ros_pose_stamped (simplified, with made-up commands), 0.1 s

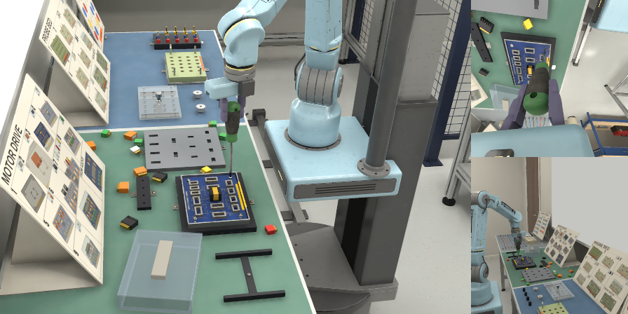R 337 269 197, 0 3 -100, -95 -32 -1, 31. Base. Camera 562 1447 852, -16 -82 -54, -99 16 4
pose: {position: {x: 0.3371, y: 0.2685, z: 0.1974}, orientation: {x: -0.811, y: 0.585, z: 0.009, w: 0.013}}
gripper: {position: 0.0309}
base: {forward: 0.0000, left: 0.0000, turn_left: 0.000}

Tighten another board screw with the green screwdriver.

pose: {position: {x: 0.3365, y: 0.2714, z: 0.1940}, orientation: {x: -0.757, y: 0.654, z: 0.008, w: 0.011}}
gripper: {position: 0.0004}
